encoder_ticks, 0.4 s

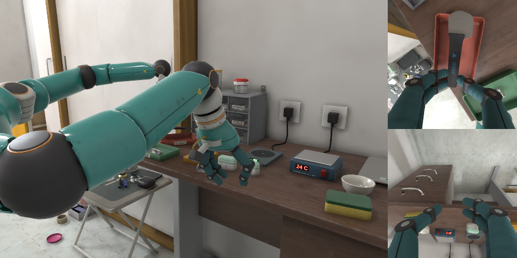R joints 115 53 -57 81 79 -84 -84, 684 -96 102, 34 21 -92, -71 70 -10, 38, tips 0 -28 145, 12 27 146, -12 27 147. L joints 102 95 -60 80 -85 92 -67, 557 506 72, 5 5 -100, 21 -98 -4, 13, tips 0 16 145, 12 -15 146, -12 -15 146. Torso joints 268. Camera 536 -670 365, 11 96 -25, 99 -12 0
3361,2652,1404,2966,2947,1098,1090,38,0,-28,145,12,27,146,-12,27,147,3204,3133,1362,2954,1080,3100,1285,13,0,16,145,12,-15,146,-12,-15,146,268

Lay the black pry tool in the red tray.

3360,2653,1404,2966,2947,1098,1090,38,0,-29,145,12,27,146,-12,27,146,3170,3135,1357,2967,1088,3060,1284,0,0,-9,132,12,7,136,-12,5,137,268
